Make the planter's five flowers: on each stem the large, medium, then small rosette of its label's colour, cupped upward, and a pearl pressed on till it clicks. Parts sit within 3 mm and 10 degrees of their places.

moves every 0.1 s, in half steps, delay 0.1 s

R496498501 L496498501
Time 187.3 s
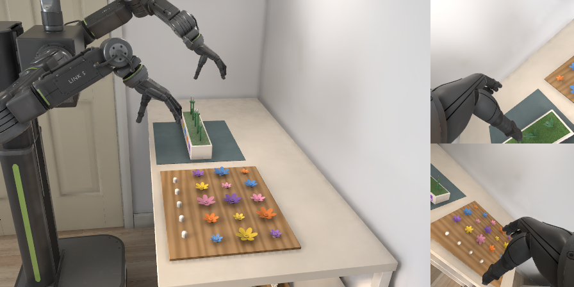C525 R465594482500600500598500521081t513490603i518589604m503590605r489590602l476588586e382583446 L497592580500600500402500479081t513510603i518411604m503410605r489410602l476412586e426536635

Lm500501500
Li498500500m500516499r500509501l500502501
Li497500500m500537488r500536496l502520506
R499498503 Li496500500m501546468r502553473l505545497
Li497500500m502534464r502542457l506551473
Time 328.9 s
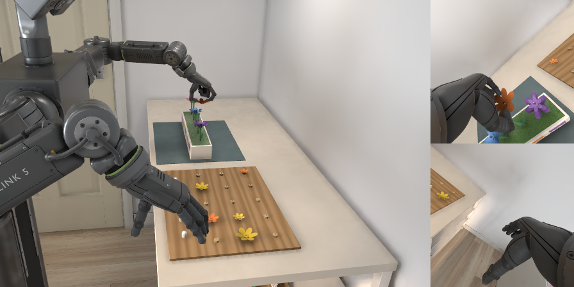C525 R485594366500600500600500509081t513490603i518589604m503590605r489590602l476588586e399584341 L490617585500600499402500482020t514484590i514438592m505463556r492465550l482466545e394578598

L482500534
hold
L494500506503500501500l501500501
Lm500500501
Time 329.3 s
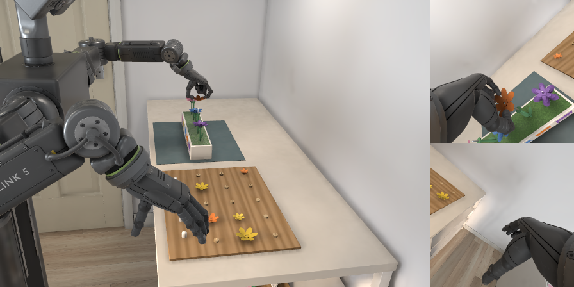C525 R485594366500600500600500509081t513490603i518589604m503590605r489590602l476588586e399584341 L487617591500600499402500483020t514484590i514438592m505463556r492465550l482466545e390579598

Lr500500501
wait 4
L499500498
hold
hold
hold
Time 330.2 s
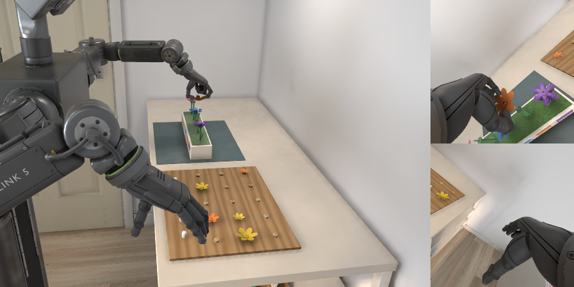C525 R485594366500600500600500509081t513490603i518589604m503590605r489590602l476588586e399584341 L487617591500600501402500483020t514484590i514438592m505463557r492465551l482466546e390579598

L497498499
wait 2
L497510499
L495522497
L495532497
L495536497
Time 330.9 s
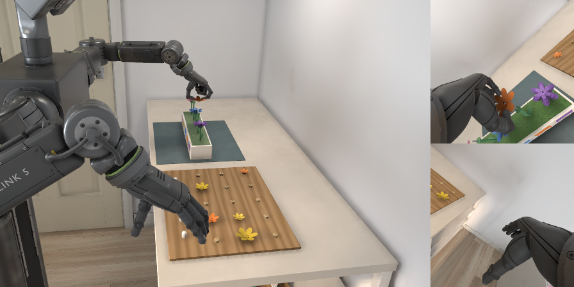C525 R485594366500600500600500509081t513490603i518589604m503590605r489590602l476588586e399584341 L487618591500600501402500483020t514484590i514438592m505463557r492465551l482466546e390579598

L497532499
L497524499
L498516501
L498510501
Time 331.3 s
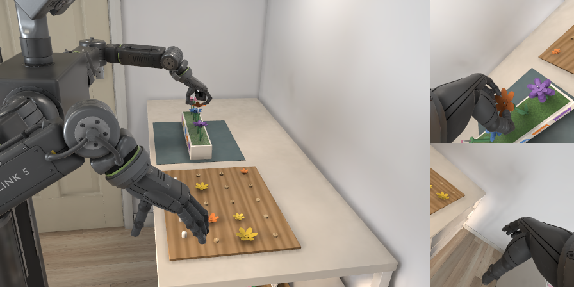C525 R485594366500600500600500509081t513490603i518589604m503590605r489590602l476588586e399584341 L487624590499600500402500483020t514484590i514438592m505463557r492465551l482466546e389579598

L498508501
L497506499
L497506499
L497506499
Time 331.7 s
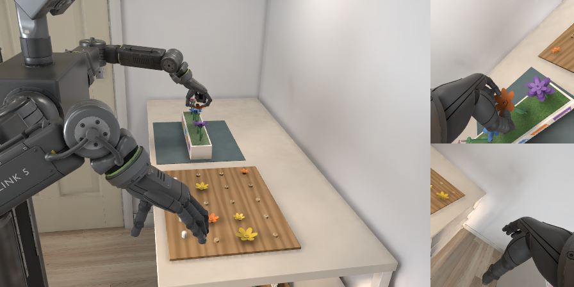C525 R485594366500600500600500509081t513490603i518589604m503590605r489590602l476588586e399584341 L487625591500600501402500483020t514484590i514438592m505463557r492465551l482466546e390579598

hold
hold
hold
hold
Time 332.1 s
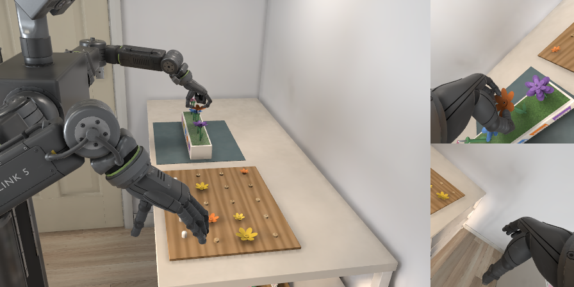C525 R485594366500600500600500509081t513490603i518589604m503590605r489590602l476588586e399584341 L487626590500600501402500483020t514484590i514438592m505463557r492465551l482466546e390579598

L498504501
L498508501
L498514501
L497516499
L497516499
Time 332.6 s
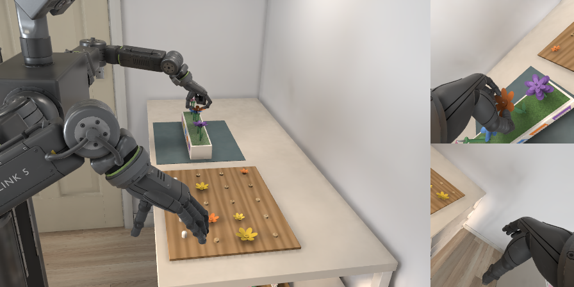C525 R485594366500600500600500509081t513490603i518589604m503590605r489590602l476588586e399584341 L487627591500600500402500483020t514484590i514438592m505463557r492465551l482466546e390579598

L497514499
hold
hold
hold
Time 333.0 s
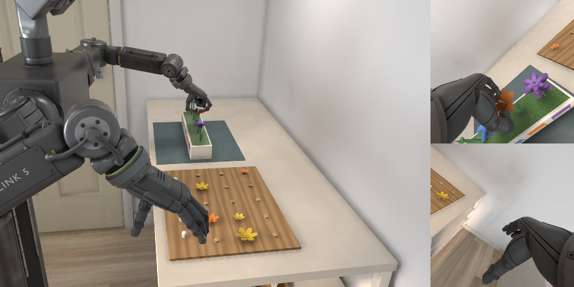C525 R485594366500600500600500509081t513490603i518589604m503590605r489590602l476588586e399584341 L487630590500600500402500483020t514483590i514438592m505463557r492465551l482466546e390579598

hold
Lt500498500i500503499
Lt500502501i500499500m500500502r500500502l500500501
L498498501t498505501i499495500m500500505r500500503l500500502
Lt499506500i499494500l500500502
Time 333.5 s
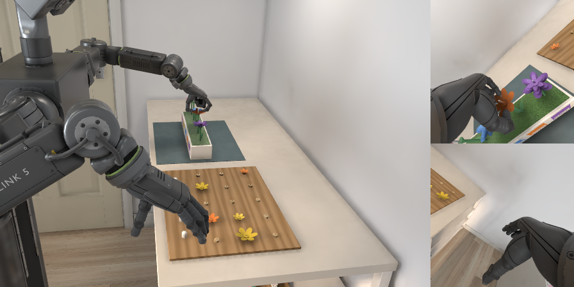C525 R485594366500600500600500509081t513490603i518589604m503590605r489590602l476588586e399584341 L487630590500600500402500483021t514484591i514438591m505464558r492465551l482466546e390579598

Lt499505500i499494500
Li500498500r500500501l500500501
Lt500501500
Lr500501501
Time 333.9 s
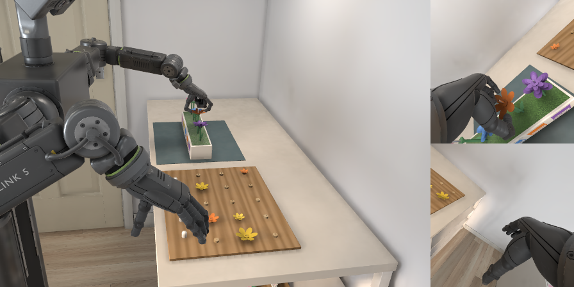C525 R485594366500600500600500509081t513490603i518589604m503590605r489590602l476588586e399584341 L487630591500600500402500483030t513490591i513431592m505463562r492466555l482466549e390579598

Ll500501501
Lr500501501
hold
L497496499
L497494499
L497490499
L499480496
L499464490
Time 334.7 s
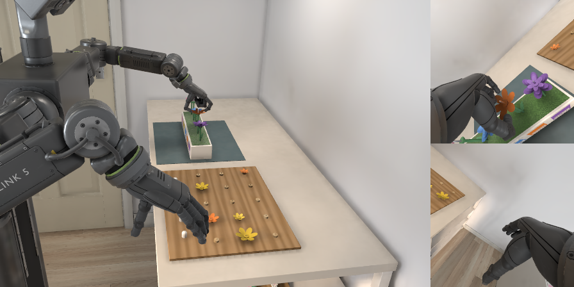C525 R485594366500600500600500509081t513490603i518589604m503590605r489590602l476588586e399584341 L487629590499600500402500483030t513490591i513432592m505463562r492467555l482467549e390579598

L501452472
L504446450500502500500
L509454421500504500500
L512472397500508500500
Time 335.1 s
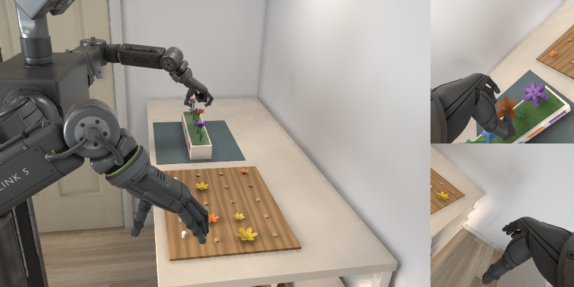C525 R485594366500600500600500509081t513490603i518589604m503590605r489590602l476588586e399584341 L487622586500600501401500483030t513490591i513432592m505463562r492467555l482467549e390579598

L514494379500510500500
L515512368498514501500
L516526361498516501500e575480498
Re496492499 L516534360497518499500e589474495
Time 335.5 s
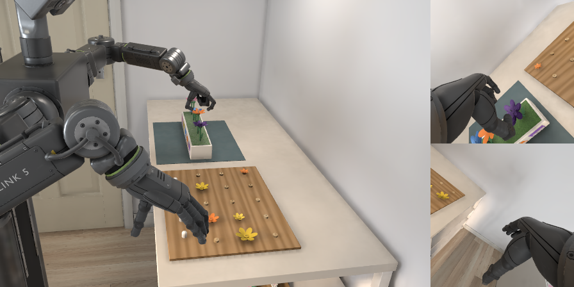C525 R485594366500600500600500509081t513490603i518589604m503590605r489590602l476588586e399584341 L490621567500600501401500489030t513490591i513432592m505463562r492467555l482467549e398577599

L516538360499520498500
L516540360499520498500
L515542362500520500500
L514542360498520501500e626488460
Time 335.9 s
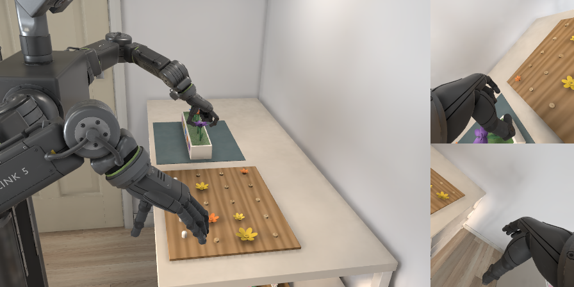C525 R485594366500600500600500509081t513490603i518589604m503590605r489590602l476588586e399583341 L493627544500600501400500499030t513490591i513432592m505463562r492467555l482467549e413573597

L514542360498520501500e626492453
L516540360497520499500e631496437
L516540361498520501500
L516540361497520499500
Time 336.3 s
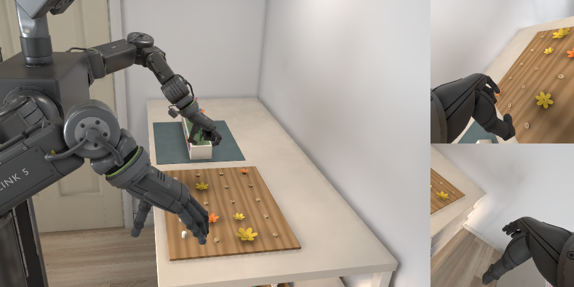C525 R485594366500600500600500509081t513490603i518589604m503590605r489590602l476588586e399584341 L495634522500600501400499510030t513490591i513432592m505463562r492467555l482467549e433572590

L515542362499520498500
L515542362499518498500e608526402
L515542362499518498500e601526394
L516540361498516501500
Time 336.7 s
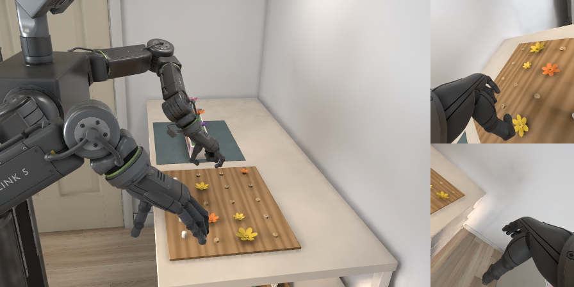C525 R485594366500600500600500509081t513490603i518589604m503590605r489590602l476588586e399583341 L498641499500600501402500520030t513490591i513432592m505463562r492467555l482467549e452574576

L517540368498514501500
L515542377498512501500
L513540394499508498500
L509540415499506498500e536532418
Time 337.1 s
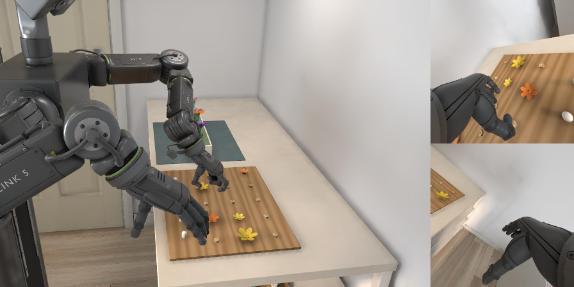C525 R485594366500600500600500509081t513490603i518589604m503590605r489590602l476588586e399584341 L500648478499600501404499528030t513490591i513432592m505463562r492467555l482467549e466579559

L507532439
L504524461
L502514480
hold
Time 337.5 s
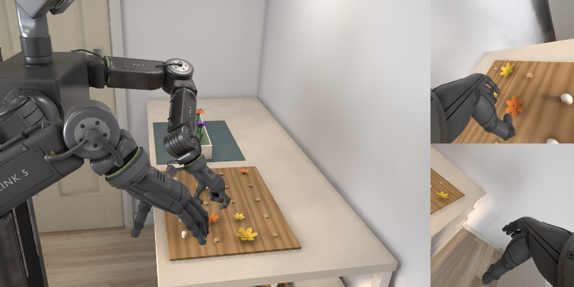C525 R485594366500600500600500509081t513490603i518589604m503590605r489590602l476588586e399583341 L502653468499600501405499530030t513490591i513432592m505463562r492467555l482467549e470584547

L500502500
hold
hold
hold
hold
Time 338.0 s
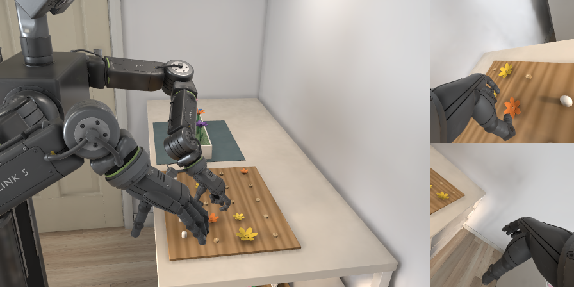C525 R485594366500600500600500509081t513490603i518589604m503590605r489590602l476588586e399583341 L502654467500600500405500530030t513490591i513432592m505463562r492467555l482467549e471585546

L497498505
hold
hold
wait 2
L499512503t501497500i500503500
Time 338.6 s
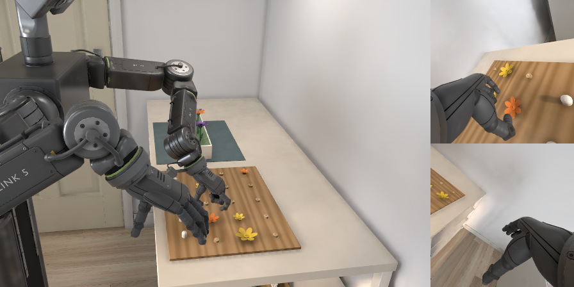C525 R485594366500600500600500509081t513490603i518589604m503590605r489590602l476588586e399583341 L502654467500600500405500530030t513490591i513432592m505463562r492467555l482467549e471585546

L501526502t500498500i500503499r500500499
L501540502t500499500i500502500r499500500
L501544502t500499500i500501500
L499538503r500500501
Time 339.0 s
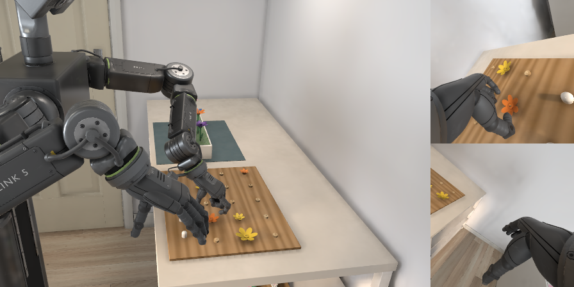C525 R485594366500600500600500509081t513490603i518589604m503590605r489590602l476588586e399583341 L502658468500600501405499530027t513488591i513434591m505463562r491467555l482467549e470587546

L499528503
L496516501
hold
hold
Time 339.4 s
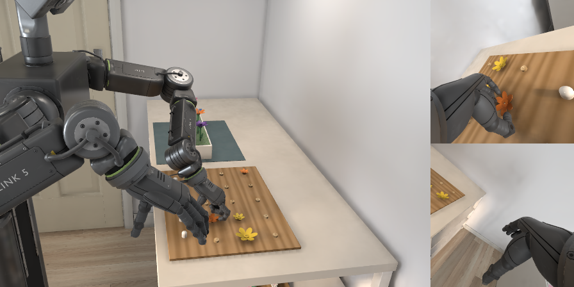C525 R485594366500600500600500509081t513490603i518589604m503590605r489590602l476588586e399583341 L502663468500600500405499530026t513487591i513435591m505463562r492467556l482467550e470591545

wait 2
Lt501495499i501505500
Lt502490499
Lt501491500i500505500
Lt500499500i500505500
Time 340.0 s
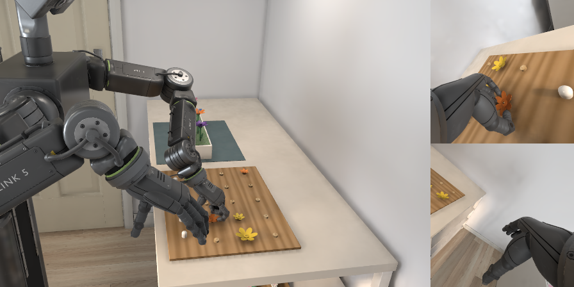C525 R485594366500600500600500509081t513490603i518589604m503590605r489590602l476588586e399583341 L502663468500600500405500530019t514483590i514438591m505463562r492467556l482467550e470591545

Lt499505500i500501500
Lt499503499i500502499m500500498r500500498l501500499
L498498501t499502500m500500497l501500498
L498494501t500498499i500503499r500500497
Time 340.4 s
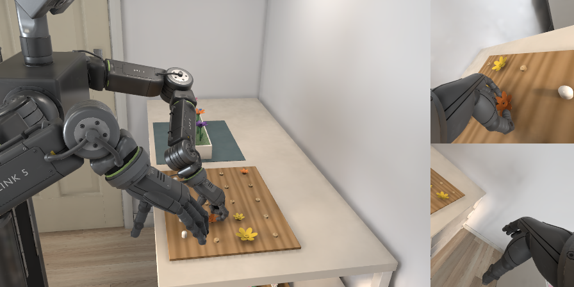C525 R485594366500600500600500509081t513490603i518589604m503590605r489590602l476588586e399583341 L502663468500600500405500530019t513484590i514441591m505463562r492467555l482467549e470591545

L499490503m500500498l500500498
L499486503m500500498r500499498
L496478508i500503500e502480506
L495466516t500499500r500499499l500499499
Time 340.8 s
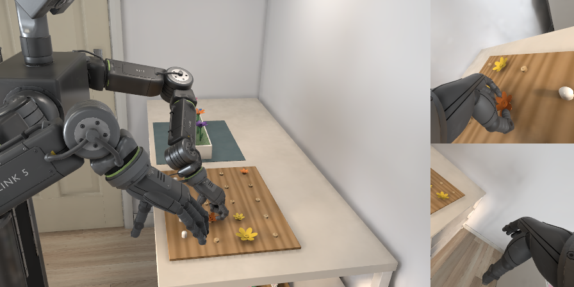C525 R485594366500600500600500509081t513490603i518589604m503590605r489590602l476588586e399583341 L502662468500600500405500530017t513482590i514442591m505463558r492466552l482467547e470590545

L493452534t500498500
L492442558500498500500
L488438582500494500500
L485438604500492500500e456452595
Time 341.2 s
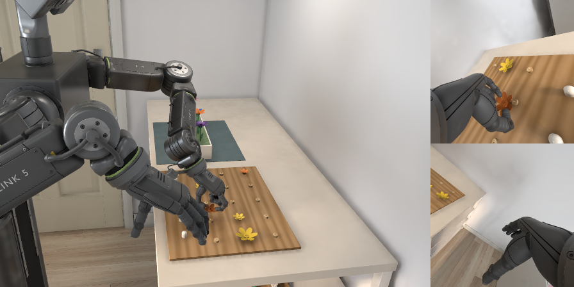C525 R485594366500600500600500509081t513490603i518589604m503590605r489590602l476588586e399583341 L502655472500600500405500530016t513482590i514442592m505463557r492466551l482466546e469585550

L482442620500488500500t501498500i501504499e444452601
L481448631500486500500e431454608
L480452635500484500500t500497499r500500499e418458606
L479454638501482502500i501505498m500500499
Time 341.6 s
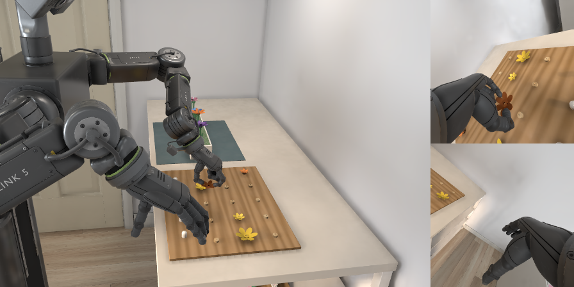C525 R485594366500600500600500509081t513490603i518589604m503590605r489590602l476588586e399583341 L500646489500600500403500524016t514482591i514443592m505463557r492466551l482466546e461578566

L479454638501480502500t500496498
L480454640501480502500r500499499l500500499
L480454640500480500500i500505498m500500499
L480454640500480500500
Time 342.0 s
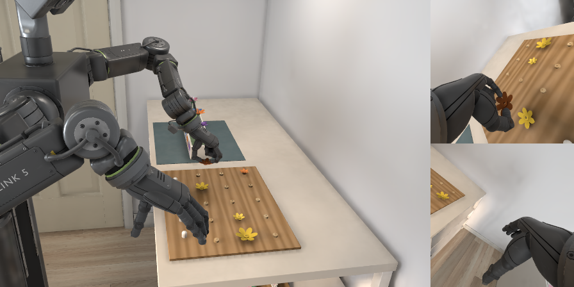C525 R485594366500600500600500509081t513490603i518589604m503590605r489590602l476588586e399584341 L497639511500600500401500514016t514481591i515442592m505463557r492465550l482466546e445573582

L480454640500480500500e373492562
L480454640501480502500e376494550
L479454638503482501500e377500542
L479454638502482499500
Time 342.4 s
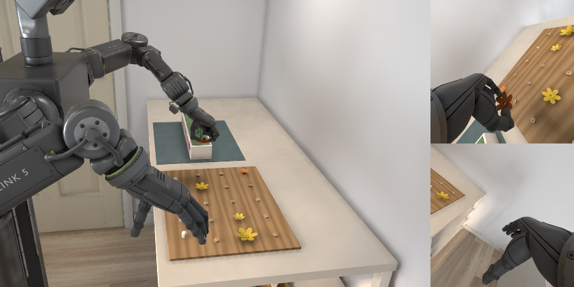C525 R485594366500600500600500509081t513490603i518589604m503590605r489590602l476588586e399584341 L494631533500600499400500504015t515481591i514442592m505463556r492465550l482466545e425572594

L479456638502482499500
L479456638500480500500
L479456638500482500500
L479458638501482502500
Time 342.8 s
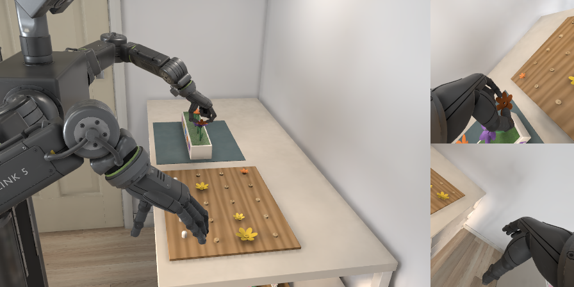C525 R485594366500600500600500509081t513490603i518589604m503590605r489590602l476588586e399583341 L491624555500600500400500494015t515481591i514442592m505463556r492465550l482466545e406574598

L480462634503486501500
L482468627502488499500
L483478611
L485488592500494500500
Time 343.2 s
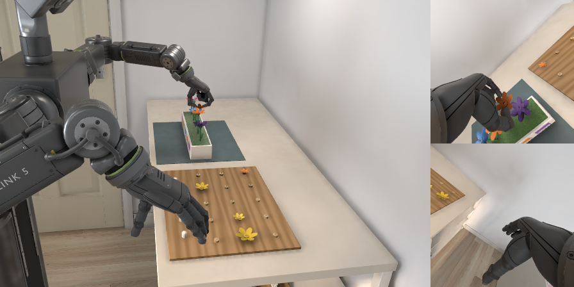C525 R485594366500600500600500509081t513490603i518589604m503590605r489590602l476588586e399583341 L489618577500600500401500485015t515481591i514442592m505463556r492465550l482466545e394577598

L488496570e480512496
L492502545e489510498
L496502525e493510498
L498500511t500497499i501505498
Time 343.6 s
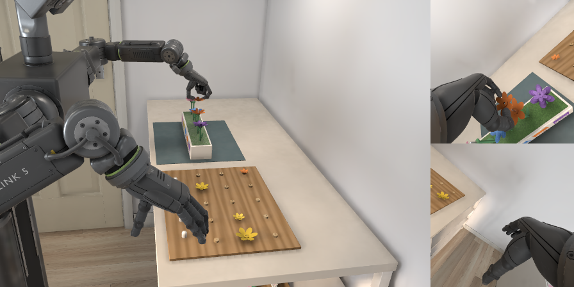C525 R485594366500600500600500509081t513490603i518589604m503590605r489590602l476588586e399584341 L487617590500600500401500483015t515481591i514442592m505463556r492465550l482466545e390579598

L497500503502500499500t500498499i501504498
Lm500500501l500500501
Lr500501501
hold
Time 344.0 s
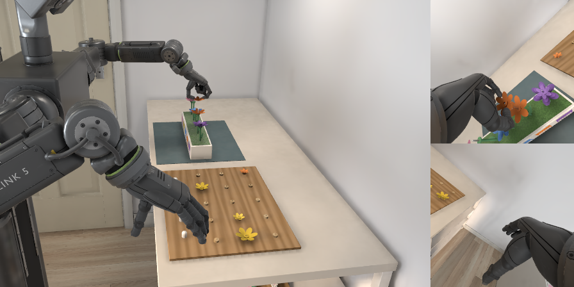C525 R485594366500600500600500509081t513490603i518589604m503590605r489590602l476588586e399583341 L487617591500600500402500483016t515481591i514442592m505463556r492465550l482466545e390579598

hold
hold
L499498498
L499498496
hold
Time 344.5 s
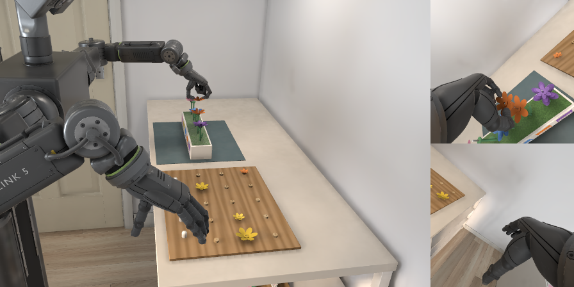C525 R485594366500600500600500509081t513490603i518589604m503590605r489590602l476588586e399583341 L487617591500600500402500483016t515481591i514442592m505463557r492466551l482466546e390579598

hold
hold
hold
hold
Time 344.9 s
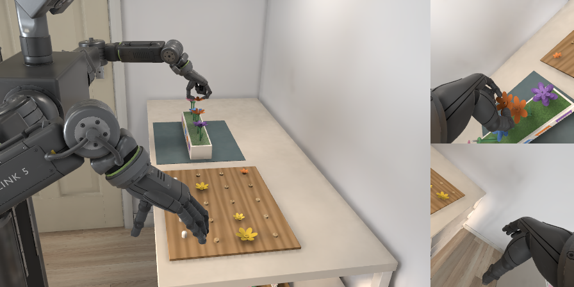C525 R485594366500600500600500509081t513490603i518589604m503590605r489590602l476588586e399583341 L487617591500600500401500483016t515481591i514442592m505463557r492466551l482466546e390579598

hold
hold
L498510501
L498522501500498500500
L498532501
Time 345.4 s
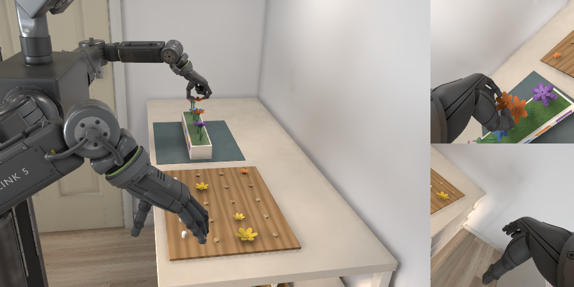C525 R485594366500600500600500509081t513490603i518589604m503590605r489590602l476588586e399583341 L487618591500600500401500483016t515481591i514442592m505463557r492466551l482466546e390579598

L498536501
L498532501
L496526501
L498516501
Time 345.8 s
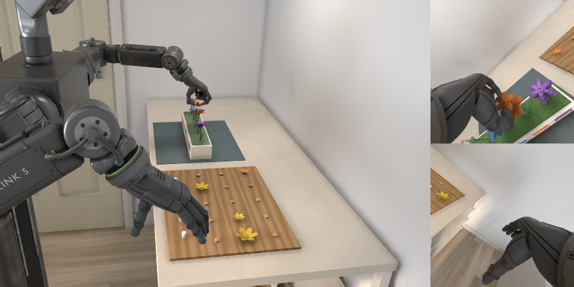C525 R485594366500600500600500509081t513490603i518589604m503590605r489590602l476588586e399583341 L487623591500600500402500482016t515481591i514442592m505463557r492466551l482466546e390579598

L497510499
L497506499
L497506499
L498506501
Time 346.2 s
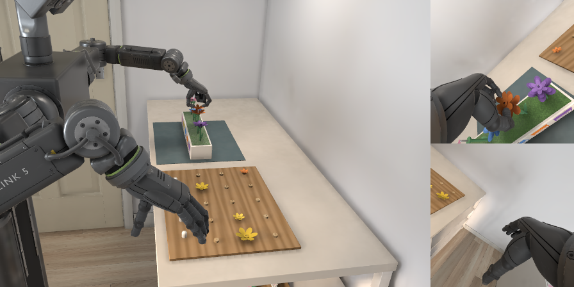C525 R485594366500600500600500509081t513490603i518589604m503590605r489590602l476588586e399583341 L487625591500600500402500482016t515481591i514442592m505463557r492466551l482466546e390579598

L498506501
L498504501
hold
hold
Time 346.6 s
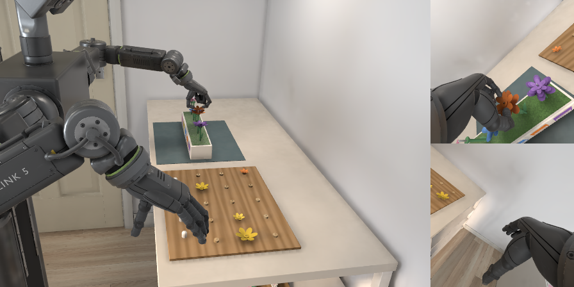C525 R485594366500600500600500509081t513490603i518589604m503590605r489590602l476588586e399583341 L487626591500600500402500482016t515481591i514442592m505463557r492466551l482466546e390579598

hold
L497504499
L497508499
L497512499
L498510501
